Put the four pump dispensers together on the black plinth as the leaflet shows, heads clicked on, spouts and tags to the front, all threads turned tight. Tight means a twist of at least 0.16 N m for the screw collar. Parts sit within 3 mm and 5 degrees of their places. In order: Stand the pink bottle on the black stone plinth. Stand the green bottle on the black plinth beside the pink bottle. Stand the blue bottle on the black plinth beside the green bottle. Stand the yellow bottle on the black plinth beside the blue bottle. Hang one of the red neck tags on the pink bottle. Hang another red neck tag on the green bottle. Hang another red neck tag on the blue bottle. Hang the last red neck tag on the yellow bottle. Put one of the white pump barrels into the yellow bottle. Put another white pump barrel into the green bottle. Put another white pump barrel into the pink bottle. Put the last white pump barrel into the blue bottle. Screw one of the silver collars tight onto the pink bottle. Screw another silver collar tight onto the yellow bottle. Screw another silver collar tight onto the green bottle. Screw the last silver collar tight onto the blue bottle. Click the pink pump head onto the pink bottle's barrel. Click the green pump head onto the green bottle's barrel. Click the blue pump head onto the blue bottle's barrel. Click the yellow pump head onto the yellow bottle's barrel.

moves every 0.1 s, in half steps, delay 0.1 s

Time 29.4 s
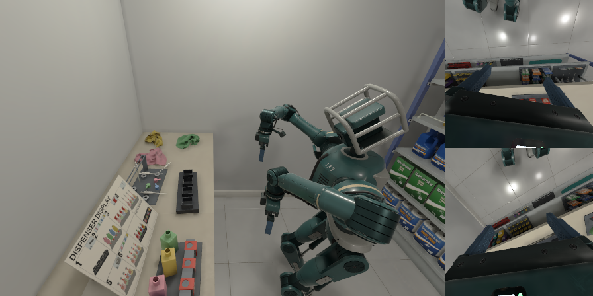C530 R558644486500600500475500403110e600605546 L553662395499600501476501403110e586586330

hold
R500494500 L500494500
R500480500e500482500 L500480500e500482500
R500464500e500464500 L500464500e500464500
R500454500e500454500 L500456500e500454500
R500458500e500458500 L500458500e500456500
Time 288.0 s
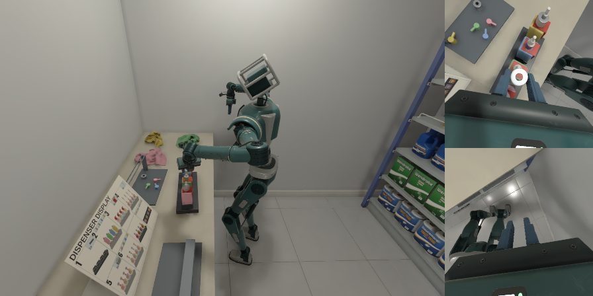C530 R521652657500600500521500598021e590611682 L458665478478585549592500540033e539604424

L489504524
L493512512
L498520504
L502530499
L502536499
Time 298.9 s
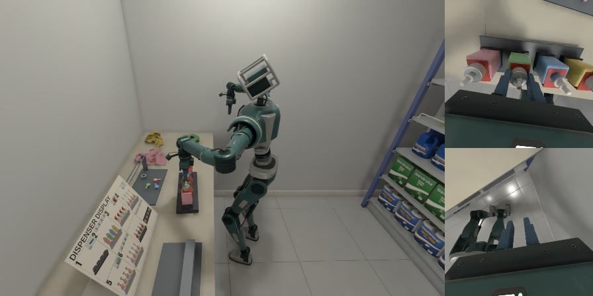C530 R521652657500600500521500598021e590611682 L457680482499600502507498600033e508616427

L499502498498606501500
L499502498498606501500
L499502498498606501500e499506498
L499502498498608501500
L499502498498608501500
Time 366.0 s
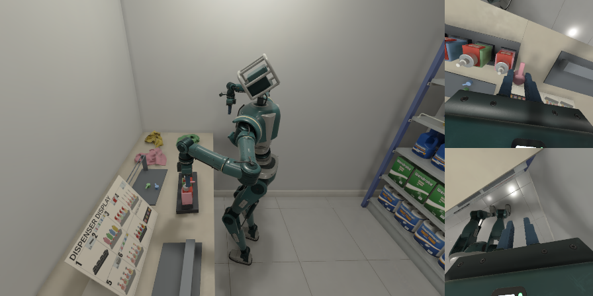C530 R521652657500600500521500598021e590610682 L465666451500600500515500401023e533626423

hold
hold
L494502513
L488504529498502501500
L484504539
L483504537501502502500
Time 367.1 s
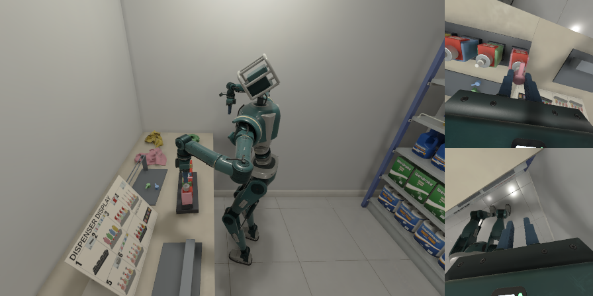C530 R521652657500600500521500598021e590610682 L460668461499600500513500401023e525624423

L500512500
L500516500
L500518500
L502520499
L500524500
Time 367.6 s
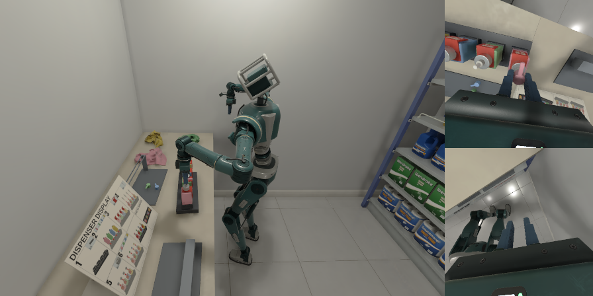C530 R521652657500600500521500598021e590610682 L460670461498600500513500401023e525624423

L500526500
L499526498
L500524500
hold
hold
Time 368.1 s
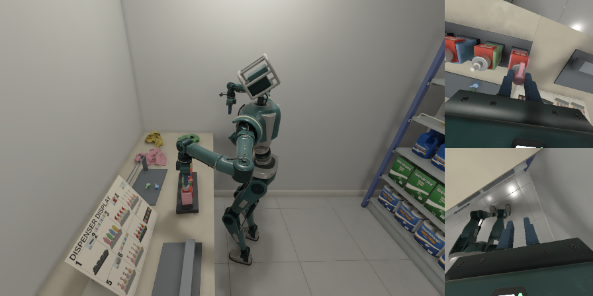C530 R521652657500600500521501598021e590610682 L461672461497600500513500401023e526624423

hold
L500512500
L500504500
L498496501e496508500
L498490501
L500488500
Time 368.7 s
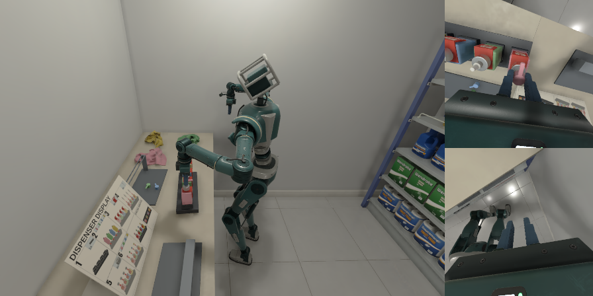C530 R521652657500600500521500598021e590610682 L460672461498600500513501401023e525624423

hold
hold
hold
L500508500
L500514500500500500515
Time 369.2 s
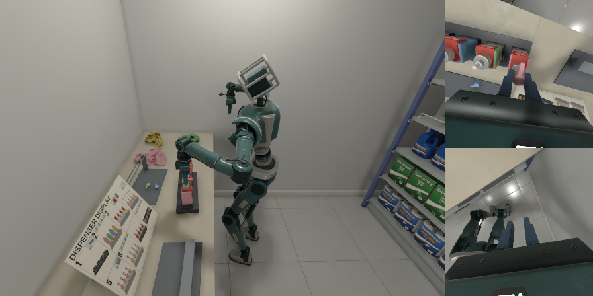C530 R521652657500600500521500598021e590611682 L460671461498600500513501401023e525625423

hold
hold
hold
L500502500
hold
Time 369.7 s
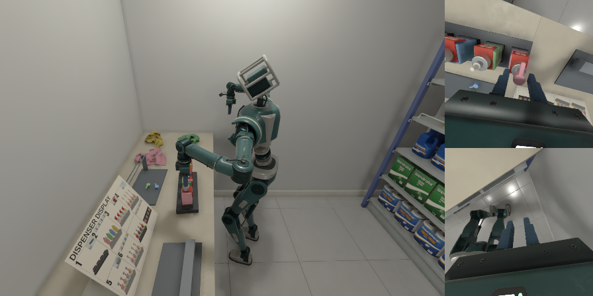C530 R521652657500600500521500598021e590611682 L460672461498600500513501401038e525625423

hold
hold
L498474501
L492450505500494500500
L468448520499468503500
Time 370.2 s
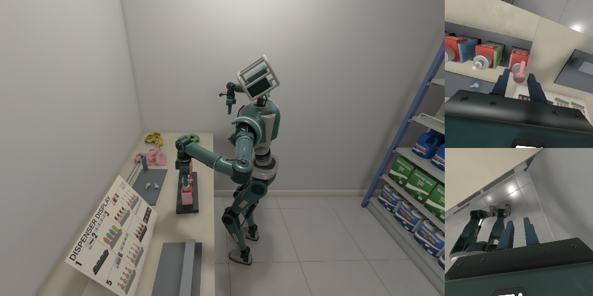C530 R521652657500600500521500598021e590611682 L460669461498600500513501401038e525624423

L445464537498442504504
L435482544497428502500
L437496543498424504500
L442500539497422507500
L445500537497422507500
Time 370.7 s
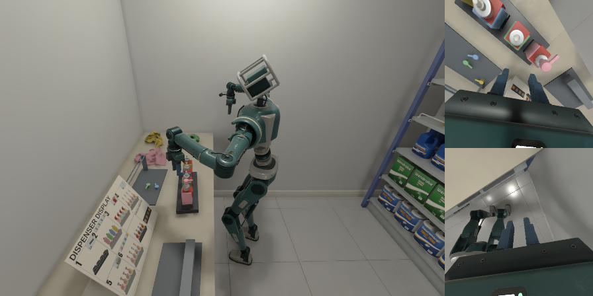C530 R521652657500600500521500598021e590611682 L446663470497600498564500423042e508621427

L447500536499424506500e442486528
L449500535500424507500e447486529
L452500533498424508500e453486530
L452502533498422508500e454486532
L452500533501424509500e456488531
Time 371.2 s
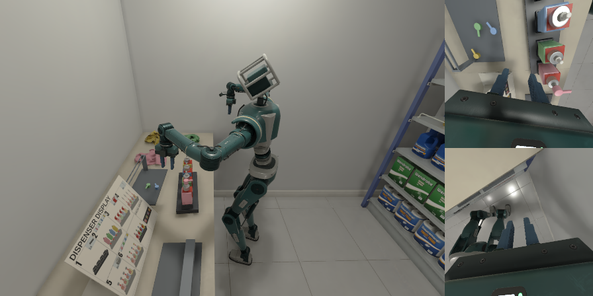C530 R521652657500600500521500598021e590610682 L432663480495600494598504483042e493618434

L453500530501424509500
L454500529499424510500
L456502531500424512500
L456506531500424512500
L457510530502424511500
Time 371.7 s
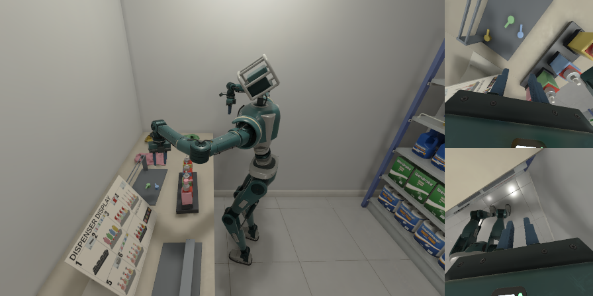C530 R521652657500600500521500598021e590610682 L420663488493599491586510551042e481615443

L457516530503424512500
L458524527501424513500
L461530525501424513500
L466538524503424512500
L470544519504424514500e477504531
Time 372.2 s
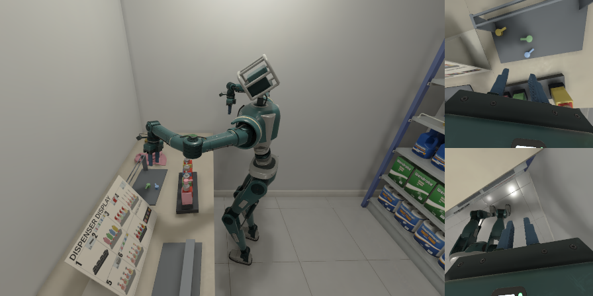C530 R521652657500600500521500598021e590610682 L409669495492599488532514594042e472616453

L473548517504426514500e481508526
L475550516502426515500
L475556516504426514500
L475562516505424516500
L475566516505424516500
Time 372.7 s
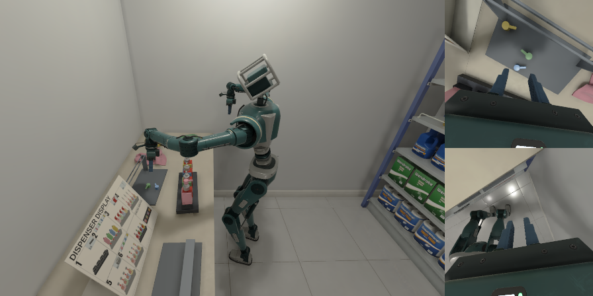C530 R521652657500600500521500598021e590610682 L402683500490598486463510592042e466620461

L475572516504426517500
L474574514504432517500
L481564507502454511500
L488550500503478505500
L495526496
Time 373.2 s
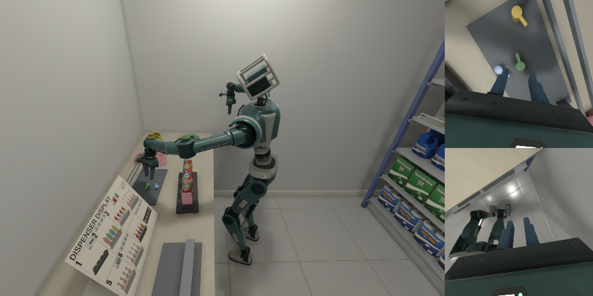C530 R521652657500600500521500598021e590610682 L396701503489598483419501559042e462628471

L499508498
hold
hold
L500500500
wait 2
L496516498501498502500
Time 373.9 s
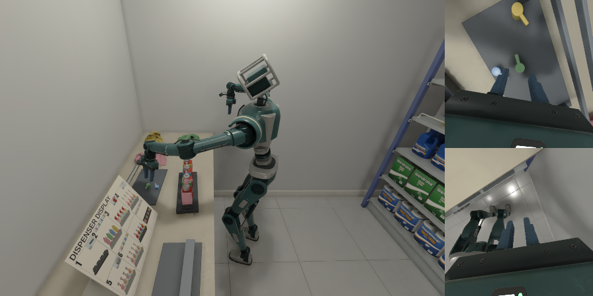C530 R521652657500600500521500598021e590610682 L396703503488598483419500558042e462630471

L495534496504498502500
L494546494
L493546493
L494538494
L497524495
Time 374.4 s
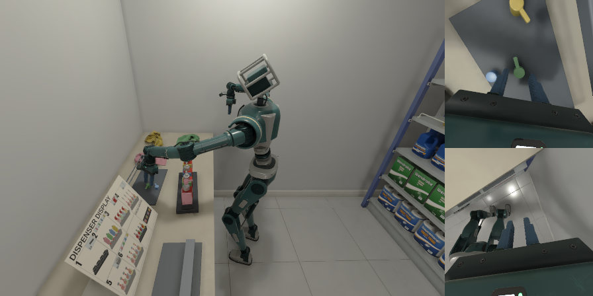C530 R521652657500600500521500598021e590610682 L394711502487598485418498557042e462634473

L497512499
hold
L500500500
L502500499500500500472
hold
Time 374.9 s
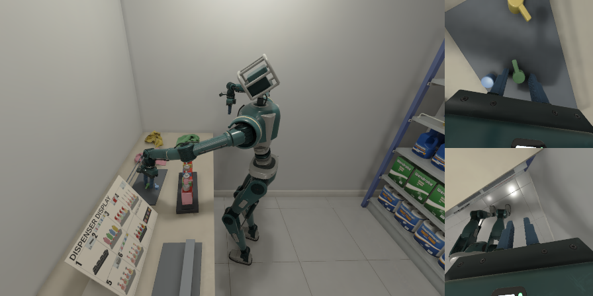C530 R521652657500600500521500598021e590610682 L394715501487598485418498557042e462636475

L500500500
hold
hold
hold
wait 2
L503472501499506498500
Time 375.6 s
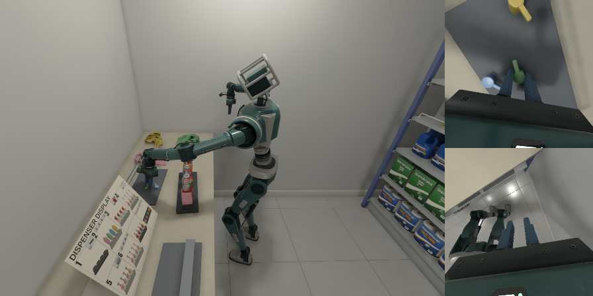C530 R521652657500600500521500598021e590610682 L394715501487598485418498557022e462636474

L504444500500516496500
L509428499496540490500
L516428499495562484500e502458477
L521432499493574481500
L521438499493576481500
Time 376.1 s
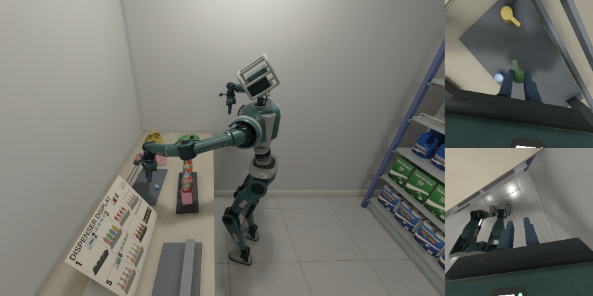C530 R521652657500600500521500598021e590610682 L396701501489598486437504577022e463629470

L521444499494576480500
L519444500497576481500
L518446498497578481500
L518450498498578482500
L517452501498578482500
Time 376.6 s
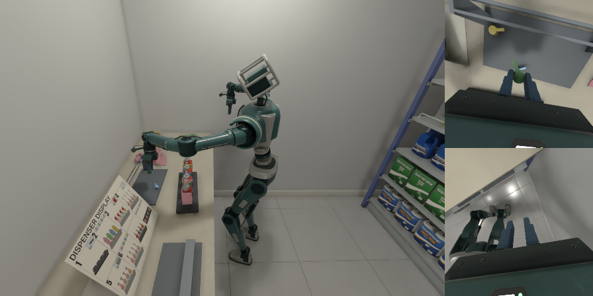C530 R521652657500600500521500598021e590610682 L401686501495599487504513599022e464622465

L516452499498576482500
L519454500500578481500
L523456499501578483500
L528460499501578483500
L531464500504576483500
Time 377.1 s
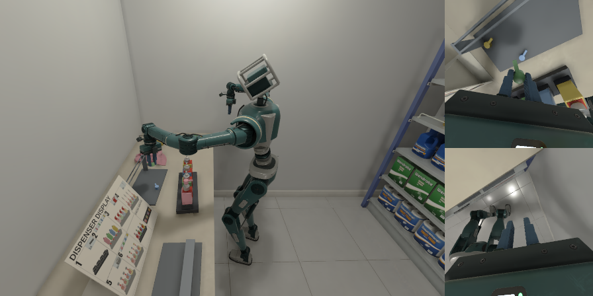C530 R521652657500600500521500598021e590610682 L406673501500599488570509571022e466617462

L535470499504576483500
L539474499504578483500e515486479
L544478498505578482500
L547484499506576484500
L548492498506576484500
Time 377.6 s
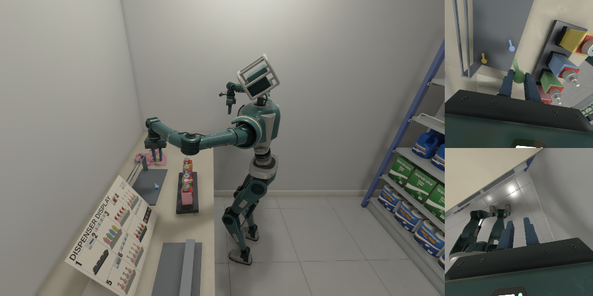C530 R521652657500600500521500598021e590610682 L416665500505599489600496508022e469614457

L548496498508578483500
L551498498508578483500
L553500497509578485500
L553500497509576485500
L554500499511576484500
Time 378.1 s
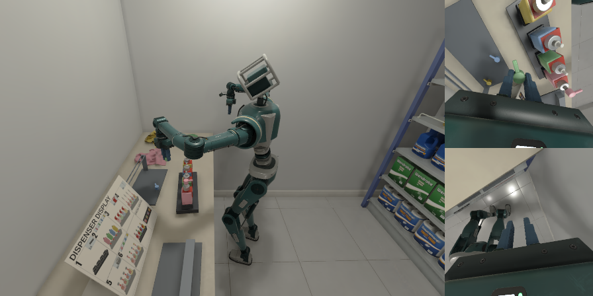C530 R521652657500600500521500598021e590610682 L429664500510599491579487440022e474615450

L556500498512578485500
L557500497514578484500
L563500498515576486500e525498477
L564500497515576486500
L569500494515576486500
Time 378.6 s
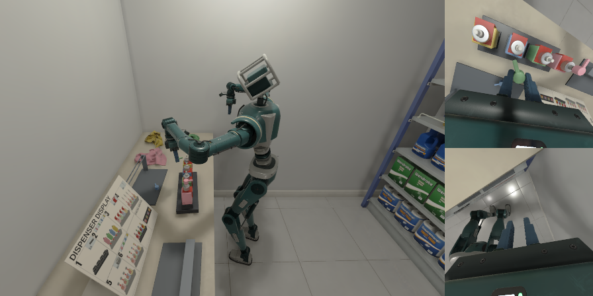C530 R521652657500600500521500598021e590610682 L445664499515599492519489402022e480616444

L570504486515572486500
L548508472511550491500
L522512464506526494500
L506508475
L501504490
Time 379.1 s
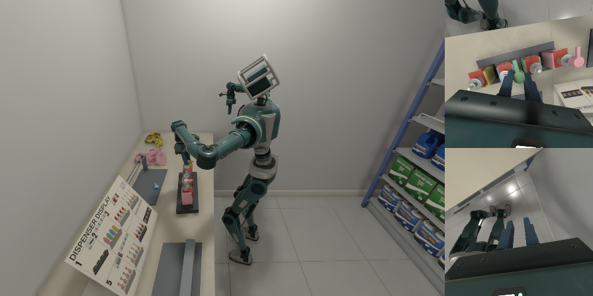C530 R521652657500600500521500598021e590610682 L458666494519598493467500405022e490618436

hold
hold
hold
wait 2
L499502487501500502500
L498504471
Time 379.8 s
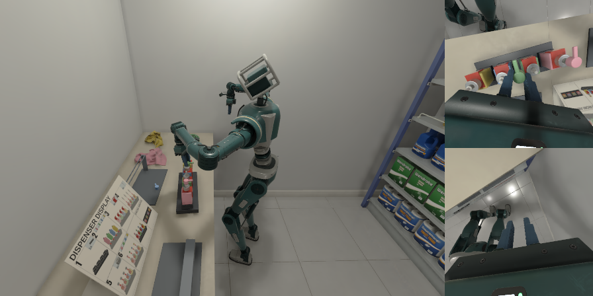C530 R521652657500600500521500598021e590610682 L459666493520598493467500406022e490618436

L497504462503500501500
L496504460
L497504466503498501500
L499504477
L500502488
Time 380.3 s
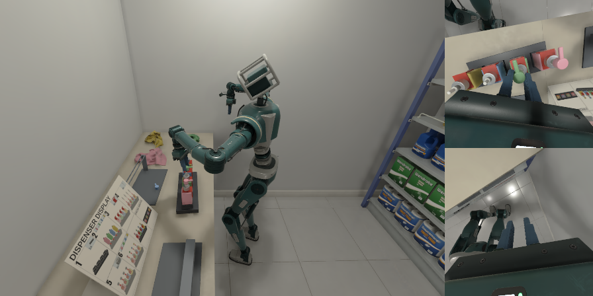C530 R521652657500600500521500598021e590610682 L458667483519598495467502405022e497619431

hold
L500506500
L500514500
L500518500
L500518500
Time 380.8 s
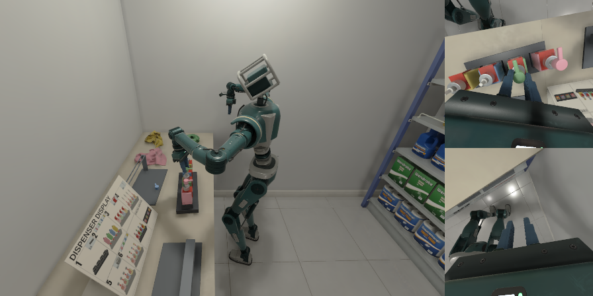C530 R521652657500600500521500598021e590610682 L458669482519598495467502405022e498619431

L500520500
L500524500
L502526499
L502524499
L502524499
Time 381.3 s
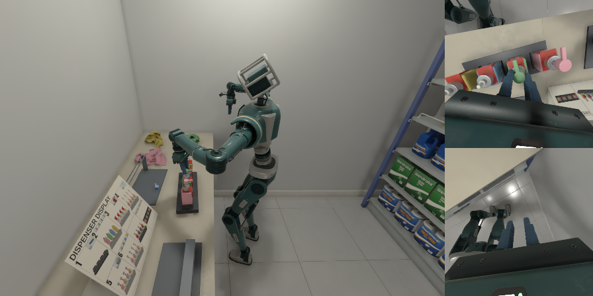C530 R521652657500600500521500598021e590610682 L458671482518598495468501405022e498619431

hold
hold
L502522499
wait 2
L502512499
L502504499
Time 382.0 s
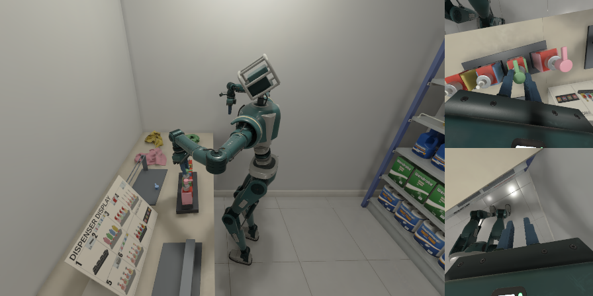C530 R521652657500600500521501598021e590610682 L458672482518598495468501405022e498619431

L500494500
L500488500
L500488500
hold
hold
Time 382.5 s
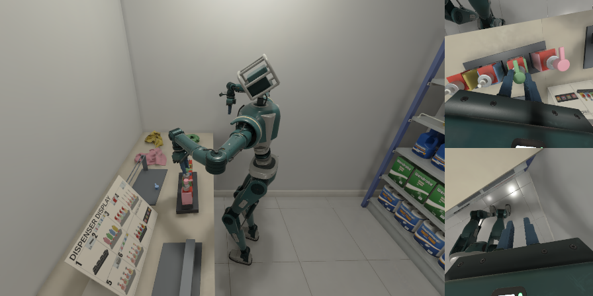C530 R521652657500600500521500598021e590610682 L458670482519598495467502405022e499619431

hold
L501508502
L501514502500500500516
hold
L499504498
hold
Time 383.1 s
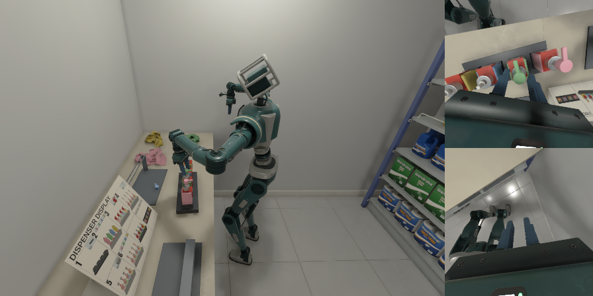C530 R521652657500600500521500598021e590610682 L458672482519598495467502405038e499620431

L500500500
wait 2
L498472501
L492446503498492501500
L478448507493464504500
L463468509487438506503
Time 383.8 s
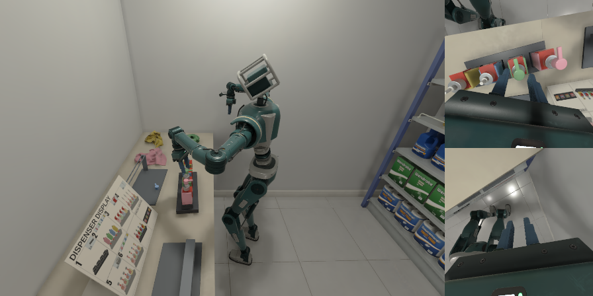C530 R521652657500600500521500598021e590610682 L457666483518598495469501405038e498619431

L455486512485424507500
L455498515485422507500
Re502500499 L456500514487420509500e471490518
L458500512487420509500
L462500510487422509500
